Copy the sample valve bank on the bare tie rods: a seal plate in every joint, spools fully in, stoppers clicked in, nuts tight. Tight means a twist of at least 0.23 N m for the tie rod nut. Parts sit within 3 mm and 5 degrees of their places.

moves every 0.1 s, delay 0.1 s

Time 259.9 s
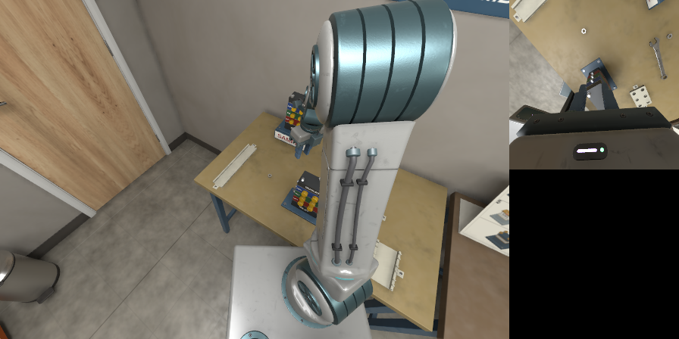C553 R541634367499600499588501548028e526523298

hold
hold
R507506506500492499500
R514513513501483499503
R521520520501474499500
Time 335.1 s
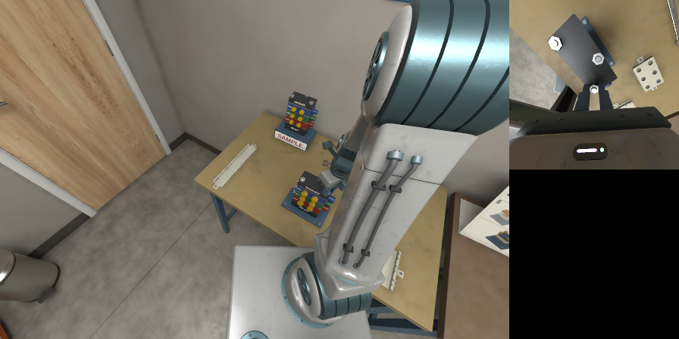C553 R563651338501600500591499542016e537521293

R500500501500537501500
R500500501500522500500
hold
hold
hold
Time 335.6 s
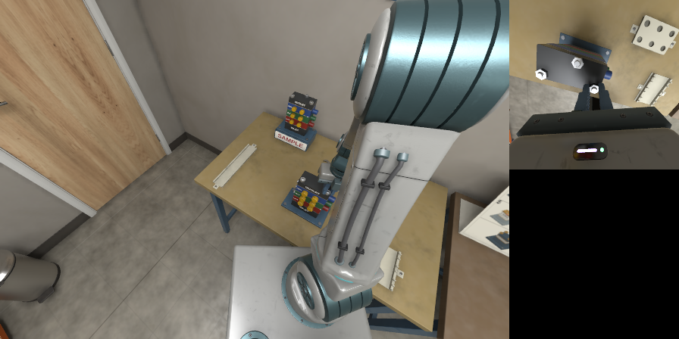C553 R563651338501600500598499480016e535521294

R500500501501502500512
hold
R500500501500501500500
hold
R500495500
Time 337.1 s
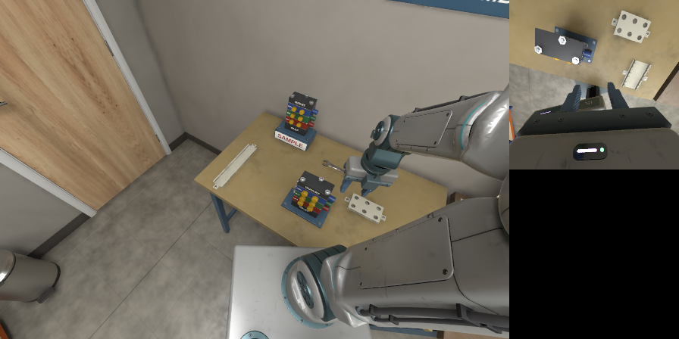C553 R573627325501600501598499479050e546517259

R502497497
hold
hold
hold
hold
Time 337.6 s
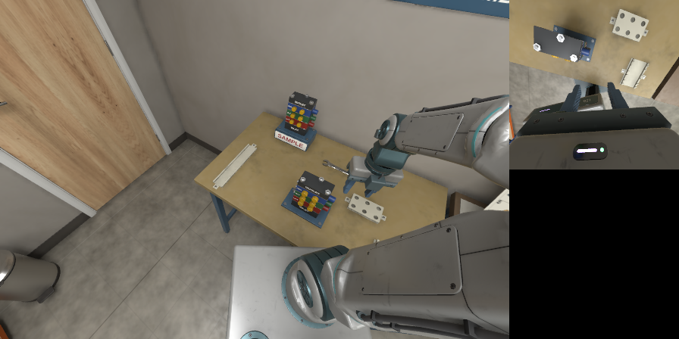C553 R573626324501600500598499479050e547518255

hold
hold
hold
hold
hold
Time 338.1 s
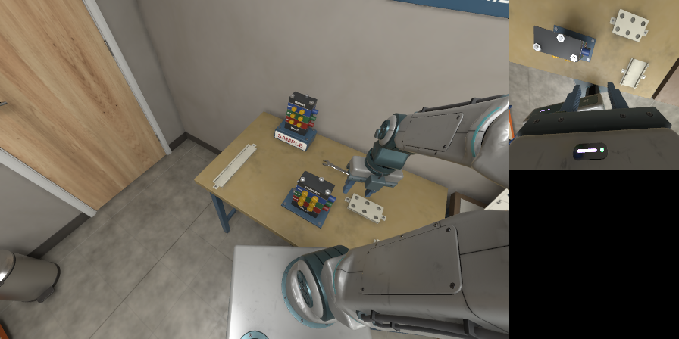C553 R573626324501600500598499479050e547518256

hold
hold
hold
hold
hold
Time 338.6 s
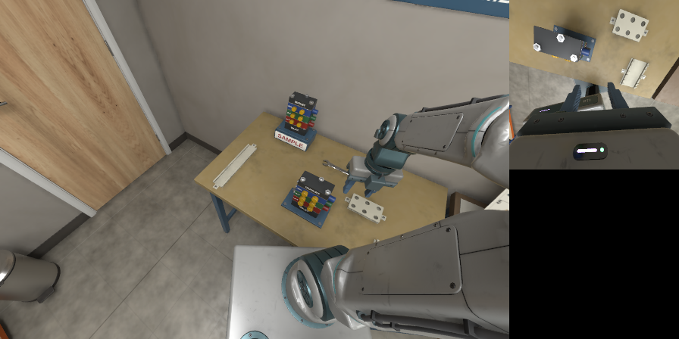C553 R573626324501600500598499479050e547518256

done
